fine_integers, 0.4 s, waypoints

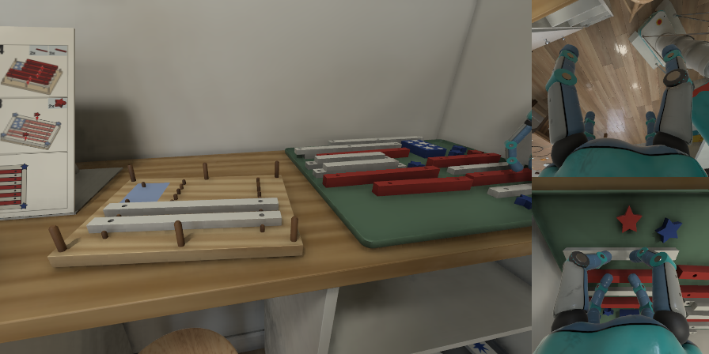R 161 -670 46, 1 -1 -100, 95 30 0, 38, tips 0 -25 123, 26 0 123, 0 26 123, -26 0 123. L 332 249 203, 0 0 -100, 0 -100 0, 126, tips 0 73 123, 73 0 123, 0 -73 123, -73 0 123. Base. Head -38 24. Camera 149 -57 202, 72 -56 -41, -62 -79 0
16090,-66966,4645,18463,25236,-120,3772,0,-2523,12309,2572,0,12316,0,2589,12325,-2551,0,12289,33181,24879,20281,-31413,-6,23,12610,0,7273,12312,7280,0,12308,0,-7280,12308,-7278,0,12309,0,0,0,-6625,4203

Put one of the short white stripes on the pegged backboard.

15558,-66628,2073,18592,25213,-95,3799,0,-2543,12315,2538,0,12318,0,2623,12324,-2513,0,12286,33209,24850,20274,-31412,-4,19,12610,0,7274,12311,7282,0,12307,0,-7282,12307,-7281,0,12307,0,-4,0,-6619,4204
